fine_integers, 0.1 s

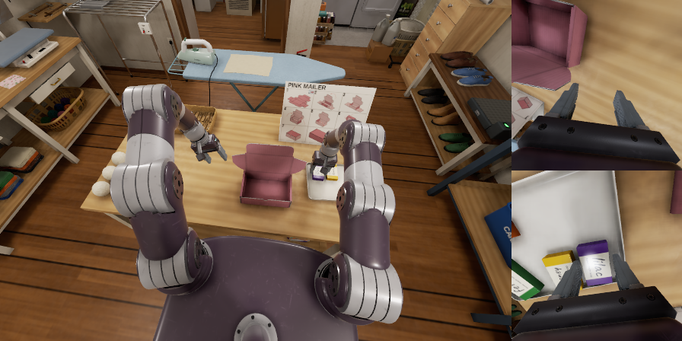R 564 -221 35, 0 0 -100, 0 100 0, 57. L 491 241 153, 6 -29 -95, -11 95 -30, 65. Base. Camera 14 10 845, 53 7 -84, 13 -99 0
56394,-22062,3517,35,31372,-31,5725,49117,24062,15293,-1790,30608,-4632,6496,0,0,0

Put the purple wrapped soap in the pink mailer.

56384,-21959,3370,34,31373,-31,5725,49097,24062,15300,-1789,30606,-4636,6496,-3,24,1
